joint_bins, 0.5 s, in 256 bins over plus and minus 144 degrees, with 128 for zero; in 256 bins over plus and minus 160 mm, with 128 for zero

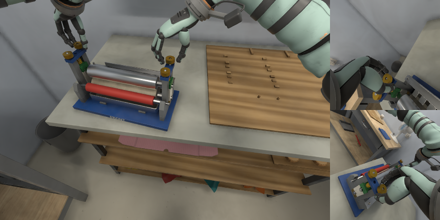R joints 103 43 -50 75 138 -97 -9, 582 -14 178, 5 3 -100, -7 100 3, 30, tips 13 18 104, 18 61 106, 4 61 106. L joints 123 56 -92 75 121 -125 147, 663 254 176, 1 0 -100, -44 -90 0, 31, tips 13 -18 105, 18 -61 105, 4 -61 105. Torso joints 126. Base. Head 0 34. Camera 234 0 402, 62 0 -78, 0 -100 0

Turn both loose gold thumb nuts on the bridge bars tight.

129 125 129 122 134 121 120 97 128 128 128 128 128 128 128 128 128 130 124 122 123 135 125 136 98 128 128 128 128 128 128 128 128 128 128 128 128 128 128 128
